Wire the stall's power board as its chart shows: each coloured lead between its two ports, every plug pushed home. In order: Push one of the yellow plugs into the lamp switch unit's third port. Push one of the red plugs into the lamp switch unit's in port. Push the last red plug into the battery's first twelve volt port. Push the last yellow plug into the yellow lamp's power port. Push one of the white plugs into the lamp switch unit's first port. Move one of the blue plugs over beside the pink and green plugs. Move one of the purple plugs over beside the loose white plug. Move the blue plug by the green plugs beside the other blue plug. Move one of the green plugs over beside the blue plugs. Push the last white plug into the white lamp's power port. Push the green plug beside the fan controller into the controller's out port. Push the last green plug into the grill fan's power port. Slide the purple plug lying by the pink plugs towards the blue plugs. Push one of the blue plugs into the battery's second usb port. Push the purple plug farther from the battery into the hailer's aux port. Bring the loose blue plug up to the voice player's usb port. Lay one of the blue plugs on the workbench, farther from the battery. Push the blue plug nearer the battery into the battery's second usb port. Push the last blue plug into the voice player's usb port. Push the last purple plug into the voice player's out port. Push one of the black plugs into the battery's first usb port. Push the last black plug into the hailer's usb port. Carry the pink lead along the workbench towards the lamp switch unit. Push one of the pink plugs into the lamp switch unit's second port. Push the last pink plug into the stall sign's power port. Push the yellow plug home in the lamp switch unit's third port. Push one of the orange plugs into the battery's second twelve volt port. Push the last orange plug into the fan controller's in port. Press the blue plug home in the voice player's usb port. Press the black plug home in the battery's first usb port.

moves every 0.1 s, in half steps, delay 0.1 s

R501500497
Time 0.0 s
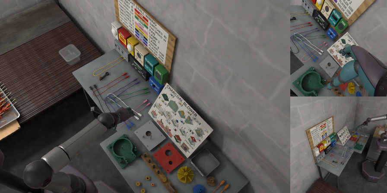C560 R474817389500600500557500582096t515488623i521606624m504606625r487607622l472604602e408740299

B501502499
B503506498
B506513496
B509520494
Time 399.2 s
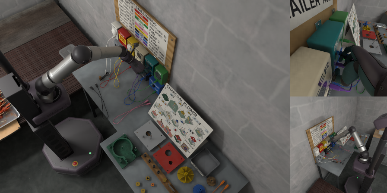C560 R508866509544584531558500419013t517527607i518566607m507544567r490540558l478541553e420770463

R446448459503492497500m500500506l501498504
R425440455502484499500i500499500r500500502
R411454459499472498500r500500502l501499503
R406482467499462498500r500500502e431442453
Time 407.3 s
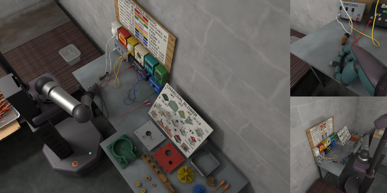C560 R405915497461583540565495575003t518533606i522559608m506544565r491541558l479540553e422812395

R519448499500504500500t500510495i498489494m500501498r499501499l500501499
R546430492500512500500t500506497i497493496l500501499
R577424481500520500500t501504498i499494497
R598422475500526500500r500501499l500501499
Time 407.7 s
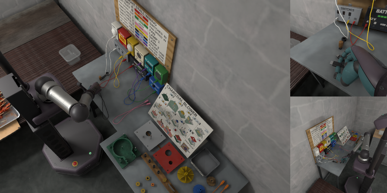C560 R409908497462583541568495573004t518533606i518560609m506545563r490542557l478541551e419806393

R605432471500534500500
R601448471500540500500i501493496r500501499
R591468475502546499500
R580484480502550499500
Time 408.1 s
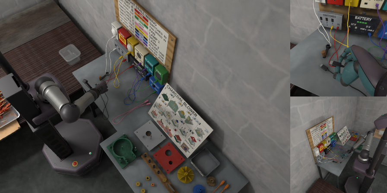C560 R425897493470583547580495560004t518533606i518560608m506545563r490542556l478542551e410797388

R572494481502550499500t500505497
R566498481500552500500
R566498481499552498500t500507497i502491496
R564498482499552498500t500508496i502490495
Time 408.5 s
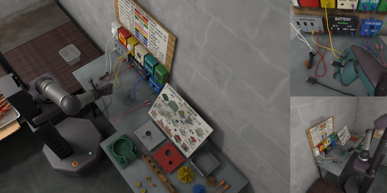C560 R438896490484583554593495536004t518533606i518560608m506545563r490543556l478542551e412788396

R565500484499552498500t500509495i502489494
R564500487498550501500t500511495i502488493
R560502494498550501500t500512494i502487492
R558502504500550500500
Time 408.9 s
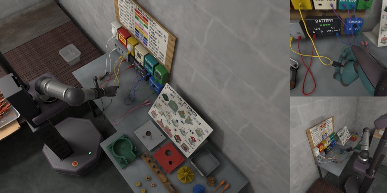C560 R449896488499583556599495509004t518533606i518560608m506545563r490543556l478542551e417783406

R553506517500550500500
R551508529501548502500
R546508537501548502500
R546510542501546502500
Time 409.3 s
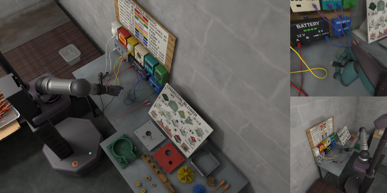C560 R458897490513583555598496482004t517533606i518560608m506545563r490543556l478542551e423782418

R544508544501548502500
R544510544501546502500t500510495i502488493r500501500e537524584
R544510544501548502500t501511494i503487492e534528581
R544510544501546502500t500510495i502488493
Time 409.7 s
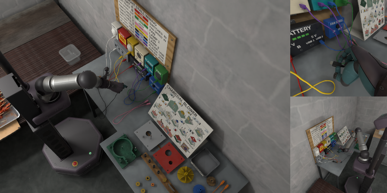C560 R466899497526582551591497458004t517533606i518560608m506545563r490543556l478542551e430784432

R544510544503548501500t500506497i502492496
R545508546503546503500t500505497i501493496
R549510549503544501500
R554514558501536502500
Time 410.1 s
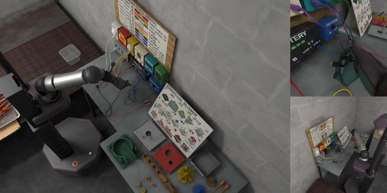C560 R474901504537582544577499437004t517533606i519560609m506545563r490543556l478542551e434789443

R562516565501528502500
R565518568501522502500e517552562
R564514565500516500500e515550552
R555512555
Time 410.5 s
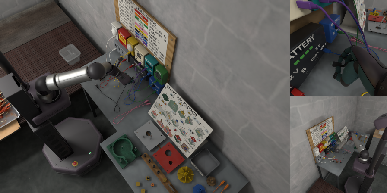C560 R484903514542582538566500425004t517533606i518560609m506545563r490543556l478542551e437796454

R540506540
R523504523500502500500
hold
hold
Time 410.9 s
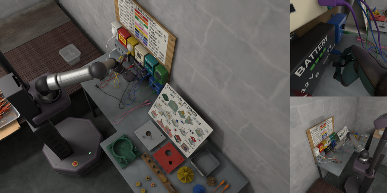C560 R491905520544582536564500423004t517533606i518560609m506545563r490543556l478542551e438801460

hold
hold
R503498501500504500500t500507497i502491495
R505500502502510499500t500507496i502490494
R508500503503512501500
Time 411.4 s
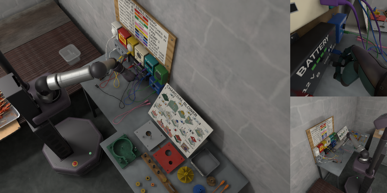C560 R491905520544582536564500423004t517533606i519560609m506545563r490543556l478542551e438802460

R508500503503514501500
R508498503
hold
R504500505
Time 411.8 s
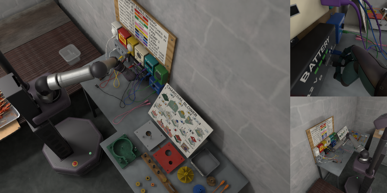C560 R492905521546582534558501419004t517533606i519560608m506545563r490543556l478542551e439803462

R504498505
R505498507
R505496507500498500500t502509496i501489494
R506496508t502511495i501487493
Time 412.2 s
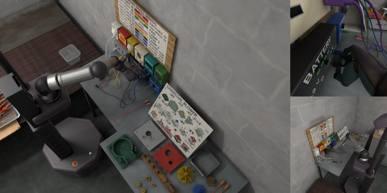C560 R493905521546582534558501418004t516533606i519560608m506545563r490543556l478542551e439804463

R506498508t503513494i503486492
R506498510t503515492i503484490
R506498510t504516492i502482489
R507498512t504517491i496482488
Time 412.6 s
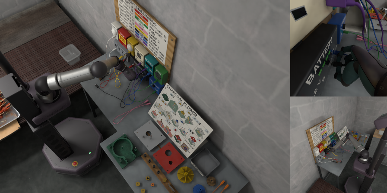C560 R494905522546582534558501419003t515534605i525559609m506545563r490543556l478542551e439804463

R506500510500498500500i501481488
Ri503480487
hold
hold
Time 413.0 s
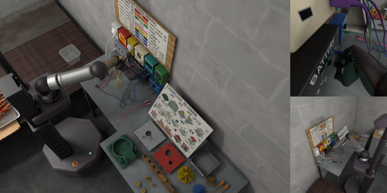C560 R495905523545582534558501419003t514534606i518560609m506545563r490543556l478542551e439804464

hold
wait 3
R503498507t505519489i504479486
Rt506520488i505478485
R506498510t506521487i505478484
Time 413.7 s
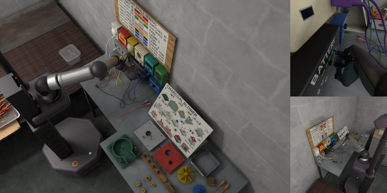C560 R495905523545582534559501419003t514534606i518560609m506545563r490543556l478542551e439805464

R506498510
R509498511
R510498513
hold
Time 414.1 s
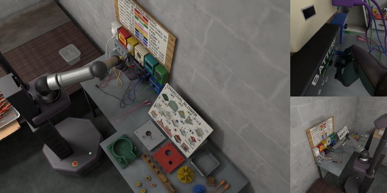C560 R495905523545582534559501419003t514534606i518560609m506545563r490543556l478542551e439805464

hold
hold
hold
hold
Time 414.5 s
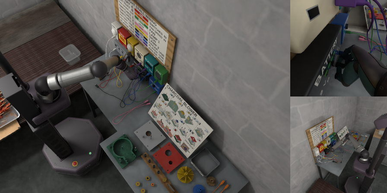C560 R496905524545582534559501419003t514534606i518560609m506545563r490543556l478542551e439805464

hold
hold
hold
R503498507
R506498508
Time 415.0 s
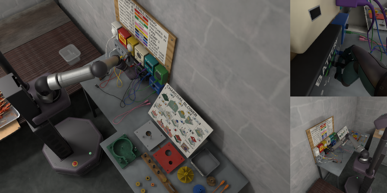C560 R496905524545582534559501419003t515534606i518560609m506545563r490543556l478542551e439805464

hold
hold
hold
R502498506t504516491i504482489
R502498504t501506498i501493497
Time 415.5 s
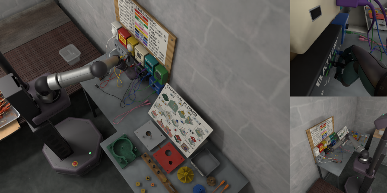C560 R496905524545582534558501419003t515534606i518560609m506545563r490543556l478542551e439805465

R500498500t500499500i500501500
R499498498t500496502i500503500
R498498496500500496500t500494502i499505500
R494496492503500492500t502494500i500506499m500499505r500498504l500498504
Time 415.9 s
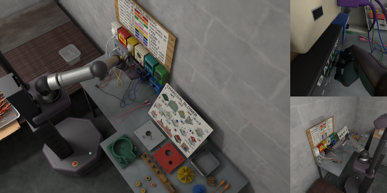C560 R496905525545582534559501419007t514531607i518562609m506545563r490543556l478542551e439805464

R483482485t502498499i499505499m500499506r500499503l500499503
R471466473t502500499m500500506r500498506l501498505
R449452456499494498500t502501500m500500506r500499504l501500503
R432446441497488499500i500499500m500500505r500500504l500500503e483430442
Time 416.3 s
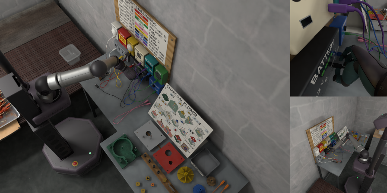C560 R494902522548580535559500419013t516528606i517568608m506544569r490541561l478540555e438803463

R421458429493474499500i500498500r500500502l500500502
R416474422491464499500m500500502r500500502
R418490423489456500500r500500502l500500501
R420496427489454500500r500500502l500500501
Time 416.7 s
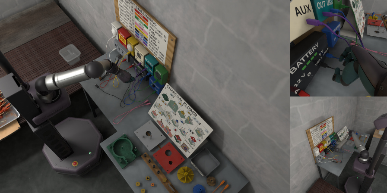C560 R482896512544581539569497428011t517528606i517566608m506544574r490541564l478540558e435792454

R428498437492452501500r500499501e477462425
R434498445496450500500r500499501e479468422
R439498452498450501500l501499501e477476419
R440498455500450500500
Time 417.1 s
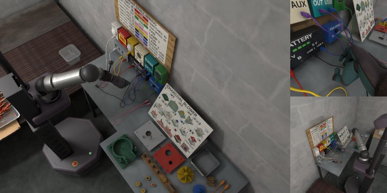C560 R471896502533583545586494449011t518529606i517566608m506544574r490540566l478540559e432785443

R441500457500450500500
R441498457500450500500
R440498460501450502500
R439500463501450502500
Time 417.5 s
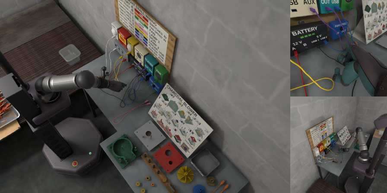C560 R461896496520583552596494474011t518528606i517566608m506544574r490540566l479539560e428782430

R436502472500450500500
R435504484500448500500
R429506497500448500500
R427506507500450500500
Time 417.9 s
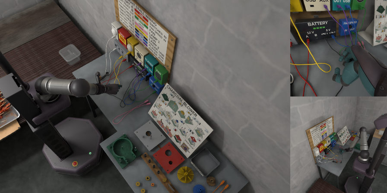C560 R451896492504583555600494501011t518528606i517566608m506544574r490540566l479539560e422781417

R423508513500450500500
R424508516500450500500
R425510518500450500500
R423510519500450500500
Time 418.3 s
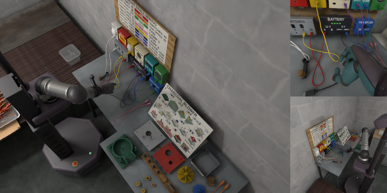C560 R439897494489583554596494527011t518528606i517566608m506544574r490540566l479539560e420784408

R422514521500454500500
R420518527500460500500e507544471
R420530536e536546513
R419540545503490501500e561552553
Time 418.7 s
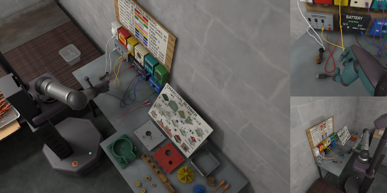C560 R427900497477584550587494550011t518528606i517566608m506544574r490540566l479539560e419789403

R430544544503504501500e571554577
R444540538500512500500e565554573
R464528524e544542553
Re523524529
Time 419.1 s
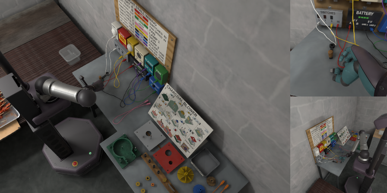C560 R416906504477583551587494549011t518528606i517566608m506544574r490540566l479539560e428797411

R491506504
hold
hold
hold
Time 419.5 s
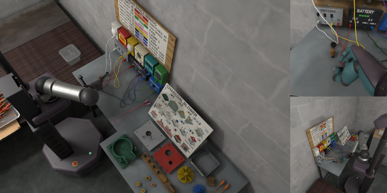C560 R415908505478583551588494547011t518528606i517566608m506544574r490540566l479539560e431800415

R492516506500502500500
R485532511
R485540511500500500500
R489538505500496500500
R495526498500492500500
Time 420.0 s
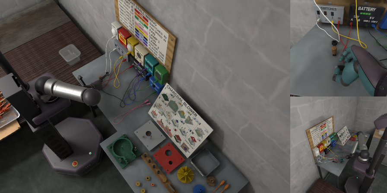C560 R413911506478583551588495547011t518528606i517566608m506544574r490540566l479539560e434805417

R497514493500488500500
R499504492500486500500
R498500490500486500500
R498500490500486500500
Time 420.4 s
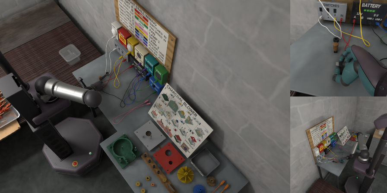C560 R413915506475583550586494551011t518528606i517566608m506544574r490540566l479539560e434808416

R498498490500486500500
R501498491500486500500
R502500490500486500500
R503500492500486500500
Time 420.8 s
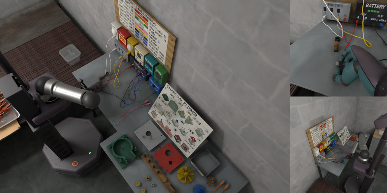C560 R412914504472583548581495558011t518528606i517566608m506544574r490540566l479539560e432806413

R503500492500484500500
R504500494500484500500
R506500493500484500500
R506500493500486500500
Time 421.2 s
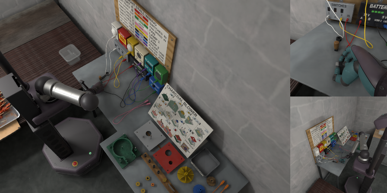C560 R413915503468583545576495564011t518528606i517566608m506544574r490540566l479539560e430806410

R505500491500486500500
R502504495500486500500
R502506495500488500500
R501506497
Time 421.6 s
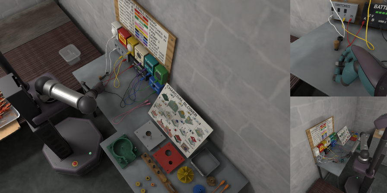C560 R414915502465583542571494570011t518528606i517566608m506544574r490540566l479539560e428807405

hold
R500504500500498500500l500501500
hold
R500504500
Rr499501500l500500501
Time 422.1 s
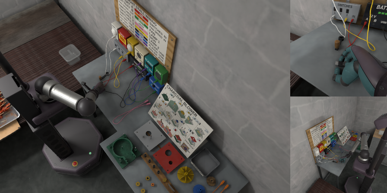C560 R414915502464584541568494573011t518529606i517566608m506544573r490540566l479539559e427808403

Rt499500500m500499502
R500504500497498499500
R500502500496498495500t499499500
R500502500493496494500t499499500
R500500500492498492500
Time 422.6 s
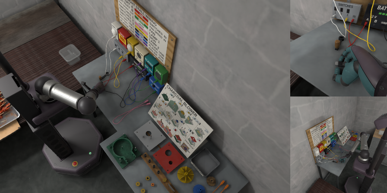C560 R414915502464585539568494573011t518528606i517566608m506543574r489541566l479539560e428807405

R500498500492496492500m500501501r501500500
R500498500492496492500
R500496500494496492500m500501500
R501498497495494493500t499500501m500500499
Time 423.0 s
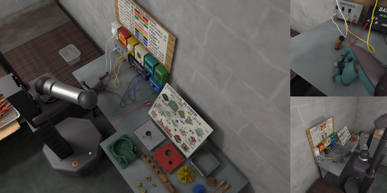C560 R415915501467588535566495575011t517528606i517566608m506543575r490541566l479539560e430802411

R503498497497490497500
R505498496499488498500t500501500
R508500494501488502500
R512500493503488501500
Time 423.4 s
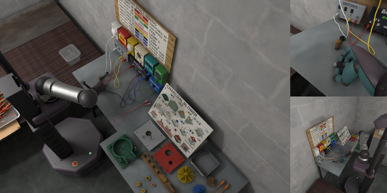C560 R415915501467589532562495578011t517528607i517566608m506543574r490541566l479539560e430800412

R512502493503490503500
R512504493504492505500
R508506494t500499500
R507504495t500499500
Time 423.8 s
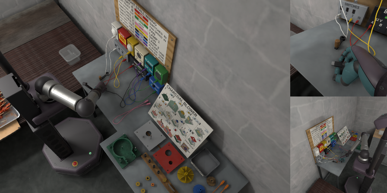C560 R417915500464588532558494581010t518529606i517566608m506543574r490541566l479539560e426807401

hold
hold
Rt498499501
hold
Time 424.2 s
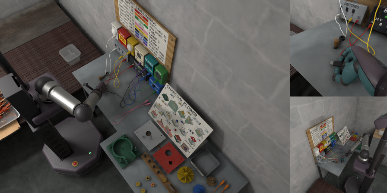C560 R417915500463587532557495582010t519529606i517566608m506543574r490541566l479539560e423812396

Rt498504501i501495500
R494504502500494500500
R494502502501488502500i501495500
R496502502t499503500i501495500
Rt499500500i500497499l500500499
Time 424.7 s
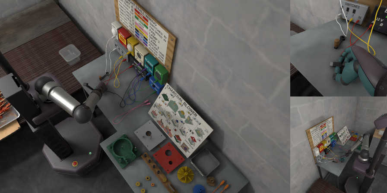C560 R417915499462587531556495583005t518532606i518561608m506543574r490541566l479539560e421815393

Rt500505497i501493496m500500498r500500497l500500498
Rt500510495i502489493m500500497l500500497
Rt500511495i502489494m500500497r500500497l501500497
R498498501t500512495i502488494m500500497r500500497
